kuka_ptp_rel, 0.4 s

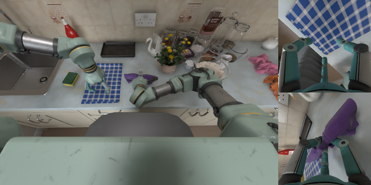R joints 63 13 -105 118 49 -134 -24, 500 -5 964, 87 -1 -49, -49 4 -87, 3, tips 0 -10 146, 8 5 145, -8 6 146. L joints 106 44 -123 124 -114 78 50, 403 212 999, 0 0 -100, 99 -10 0, 73, tips 0 45 146, 39 -22 146, -39 -22 147. Torso joints 464. Base. Head 0 60. Camera 93 2 1483, 50 0 -87, 0 -100 0

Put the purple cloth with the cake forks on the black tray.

R: PTP_REL {A1 -0.11, A2 -0.04, A3 -0.50, A4 -0.46, A5 -1.02, A6 0.39, A7 0.05}
R: GRIP(1.4)
L: GRIP(73.9)
